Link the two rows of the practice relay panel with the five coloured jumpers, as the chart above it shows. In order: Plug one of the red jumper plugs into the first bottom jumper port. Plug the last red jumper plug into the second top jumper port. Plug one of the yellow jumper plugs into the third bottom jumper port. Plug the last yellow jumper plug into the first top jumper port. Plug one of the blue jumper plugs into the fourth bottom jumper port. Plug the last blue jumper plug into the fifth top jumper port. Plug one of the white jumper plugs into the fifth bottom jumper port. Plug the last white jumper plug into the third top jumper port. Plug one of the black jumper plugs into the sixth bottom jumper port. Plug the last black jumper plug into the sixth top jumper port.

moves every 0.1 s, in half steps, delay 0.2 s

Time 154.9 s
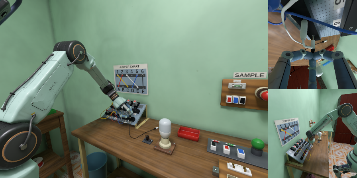C511 R491580439562575475578437502000t500494634i506505634m494504633e432481388

R493500510t500517486i480487479m519488480
Rt500518484i478486476m521487477
Rt500520482i476485473m523486474
Rt500517486i480486479m520488480
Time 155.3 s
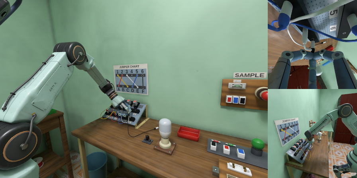C511 R490580441562575475578437502000t500494634i505505634m494504633e432482389

R501502501t500513489i484489484m516490485
R503506503t500511491i486490487m513491488
R504510504t500512490i485489486m515491487
R505514507t500515488i482488483m517489484
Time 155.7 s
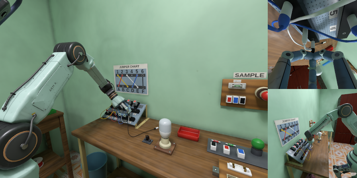C511 R490580441562575475578437502000t500494634i505505634m494504633e432482389

R505518507t500516486i480487479m519488480
R506520508t500518484i478485476m521487477
R508522510t500520482i476484473m523485474
R508528512t500521481i475483471m525484472
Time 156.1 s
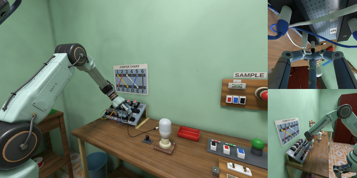C511 R490582442562575475577437502000t500495633i505505633m494504633e432484391

R511532515
R511532515
R511530515
R509522511
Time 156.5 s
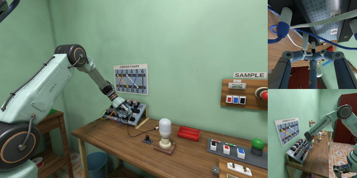C511 R490582442562575476577436502000t500496632i505507632m495506632e432485391

R507512507
R504504504
R501498501
R501496499
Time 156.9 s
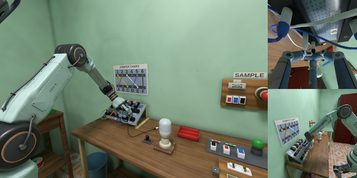C511 R490582442562575476578437502000t500496633i505506633m495505633e432484390

R500494497
R499494499t500519482i476483473m523485474
Rt500516486i479485479m520487480
R499496499t500518483i477484475m522486476
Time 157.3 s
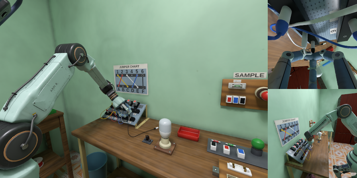C511 R490581442561575475578437502000t500495633i505506633m495505633e432483390

Rt500520481i475483471m524485472
Rt500521480i475483470m525484471
Rt500515486i481486479m519488480
Rt500502494i494494492m505495492
Rt500492499i505501499m494502499
Rt500491499i507502499m493503499
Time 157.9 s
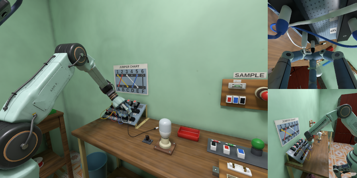C511 R490581442562575475578437502000t500494634i506505634m495504633e432483390

Rt500492499i508504499m492504500
Rt500496500i505502500m496503501
Rt500499500i502501501m499501501
R500500500t500498501i502501501m498501501
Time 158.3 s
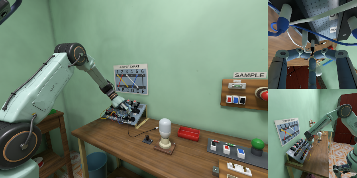C511 R490581441562575475578437502014t500485632i513507632m487507632e432483390

R497496500t500498500m498501500
R493492502
R482488502
R470486503
R456480503
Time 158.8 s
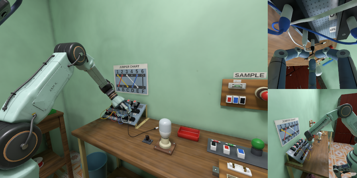C511 R489580442562575475578437502018t500483632i514508633m486508632e431482389

R446474500
R449476473507506504500
R466484445515514508500
R508496437520522510500
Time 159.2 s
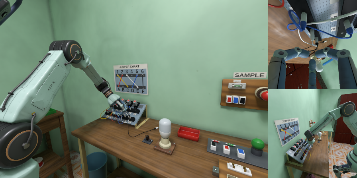C511 R479575441561575476578437502018t500483632i515508633m485508632e426477385

R548506444525528514500
R572512457529532518500
R581516468532536518500
R584518476529538518500
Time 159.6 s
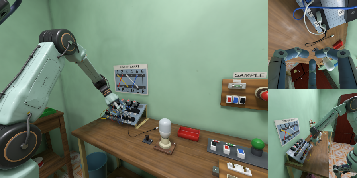C511 R483575429550584480581446477018t500483632i515508633m485508632e430471374

R584520482526538519500
R584522485525538520500
R584522488524540522500
R586526492521542522500
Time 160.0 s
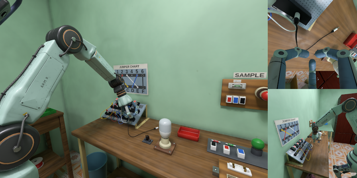C511 R503580424530595488574469440018t500483632i515508633m485508632e441473373

R585528496518540522500
R582532502515538522500
R575536506514536521500
R557534512511530518500
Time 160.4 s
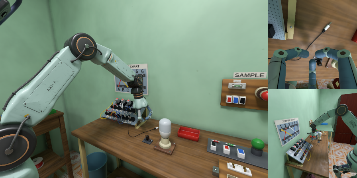C511 R518585423512599495558488419018t500483632i515508633m485508632e456484376

R536528514508520512500
R516516509504510504500
hold
R500498500500500500500
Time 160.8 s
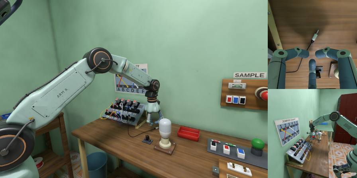C511 R529592426500600500541500409018t500483632i515508633m485508632e466494378

hold
R500500500
R499504501
R496516504
